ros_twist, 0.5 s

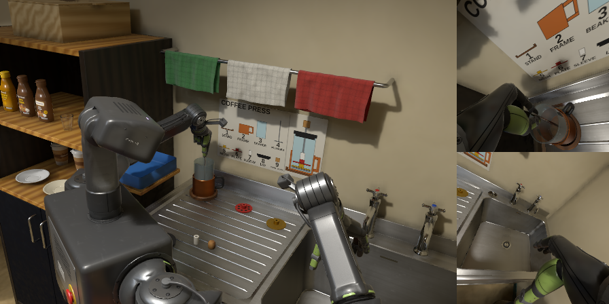R 438 -242 288, 0 0 -100, 100 0 0, 96, tips 15 -12 123, 21 106 124, 4 106 125, -13 107 122, -28 104 102. L 611 563 189, 0 0 -100, -72 -70 0, 0, tips 16 -38 124, 16 -54 126, 6 -45 63, -10 -42 56, -22 -42 51. Base. Camera -174 -671 832, 54 74 -40, 82 -57 4

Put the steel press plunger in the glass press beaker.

right_twist: {linear: {x: 0.000, y: 0.000, z: 0.000}, angular: {x: 0.00, y: 0.00, z: 0.00}}
right_gripper: {position: 0.096}
right_thumb: {thumb_x: 0.000, thumb_y: 0.000, thumb_z: 0.000}
right_index: {index_x: 0.000, index_y: 0.000, index_z: 0.000}
right_middle: {middle_x: 0.000, middle_y: 0.000, middle_z: 0.000}
right_ring: {ring_x: 0.000, ring_y: 0.000, ring_z: 0.000}
right_little: {little_x: 0.000, little_y: 0.000, little_z: 0.000}
left_twist: {linear: {x: 0.000, y: 0.001, z: -0.005}, angular: {x: 0.00, y: 0.00, z: 0.00}}
left_gripper: {position: 0.000}
left_thumb: {thumb_x: -0.005, thumb_y: 0.027, thumb_z: 0.010}
left_index: {index_x: -0.005, index_y: -0.027, index_z: 0.012}
left_middle: {middle_x: 0.000, middle_y: 0.000, middle_z: 0.000}
left_ring: {ring_x: 0.000, ring_y: 0.000, ring_z: 0.000}
left_little: {little_x: 0.000, little_y: 0.000, little_z: 0.000}
cmd_vel: {linear: {x: 0.000, y: 0.000}, angular: {z: 0.000}}
